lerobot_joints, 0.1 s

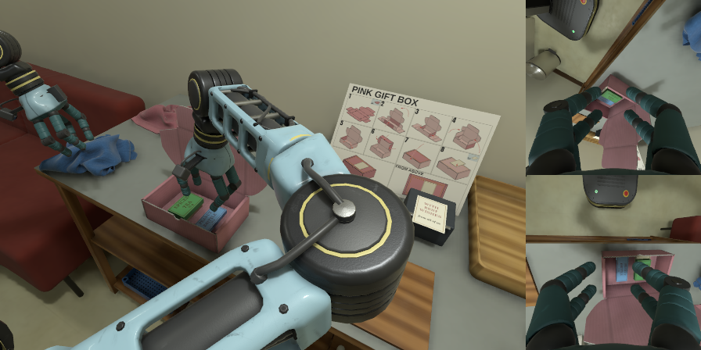R joints 109 39 -100 100 110 -82 -33, 468 -105 211, -1 16 -99, -2 99 16, 48, tips 19 -31 132, 19 33 131, -19 33 131, -19 -33 131. L joints 96 75 -83 114 109 -79 -104, 446 239 224, 14 -40 -91, 81 57 -13, 32, tips 19 24 131, 19 -24 131, -19 -24 131, -19 24 131. Torso joints 663. Base. Camera 126 -387 614, 70 33 -63, 46 -89 5
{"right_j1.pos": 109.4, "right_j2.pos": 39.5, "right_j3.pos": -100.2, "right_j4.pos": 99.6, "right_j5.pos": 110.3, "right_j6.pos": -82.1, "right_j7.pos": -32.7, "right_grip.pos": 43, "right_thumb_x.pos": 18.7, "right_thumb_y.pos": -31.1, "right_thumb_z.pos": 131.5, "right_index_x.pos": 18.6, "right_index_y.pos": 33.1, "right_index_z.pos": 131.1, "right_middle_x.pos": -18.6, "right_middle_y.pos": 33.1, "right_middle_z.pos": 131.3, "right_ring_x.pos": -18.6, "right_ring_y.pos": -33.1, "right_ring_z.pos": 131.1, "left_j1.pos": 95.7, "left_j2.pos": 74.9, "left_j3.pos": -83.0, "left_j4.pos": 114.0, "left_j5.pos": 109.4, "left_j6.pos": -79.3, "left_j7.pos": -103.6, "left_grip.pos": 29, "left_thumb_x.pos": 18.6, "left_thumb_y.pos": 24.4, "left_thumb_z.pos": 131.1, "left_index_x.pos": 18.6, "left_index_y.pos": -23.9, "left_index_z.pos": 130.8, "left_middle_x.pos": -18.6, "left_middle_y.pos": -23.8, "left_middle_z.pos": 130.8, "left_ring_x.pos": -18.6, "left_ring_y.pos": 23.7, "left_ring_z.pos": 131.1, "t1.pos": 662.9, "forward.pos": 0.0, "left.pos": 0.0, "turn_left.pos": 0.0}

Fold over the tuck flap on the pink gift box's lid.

{"right_j1.pos": 103.2, "right_j2.pos": 47.9, "right_j3.pos": -94.7, "right_j4.pos": 88.5, "right_j5.pos": 117.7, "right_j6.pos": -79.5, "right_j7.pos": -50.8, "right_grip.pos": 26, "right_thumb_x.pos": 18.7, "right_thumb_y.pos": -22.4, "right_thumb_z.pos": 131.5, "right_index_x.pos": 18.6, "right_index_y.pos": 21.8, "right_index_z.pos": 131.1, "right_middle_x.pos": -18.6, "right_middle_y.pos": 21.9, "right_middle_z.pos": 131.3, "right_ring_x.pos": -18.6, "right_ring_y.pos": -21.8, "right_ring_z.pos": 131.1, "left_j1.pos": 91.5, "left_j2.pos": 67.1, "left_j3.pos": -85.8, "left_j4.pos": 107.0, "left_j5.pos": 109.4, "left_j6.pos": -74.5, "left_j7.pos": -87.6, "left_grip.pos": 30, "left_thumb_x.pos": 18.6, "left_thumb_y.pos": 25.1, "left_thumb_z.pos": 131.1, "left_index_x.pos": 18.6, "left_index_y.pos": -24.9, "left_index_z.pos": 130.7, "left_middle_x.pos": -18.6, "left_middle_y.pos": -24.8, "left_middle_z.pos": 130.7, "left_ring_x.pos": -18.6, "left_ring_y.pos": 24.7, "left_ring_z.pos": 131.0, "t1.pos": 663.0, "forward.pos": 0.0, "left.pos": -0.1, "turn_left.pos": 0.0}
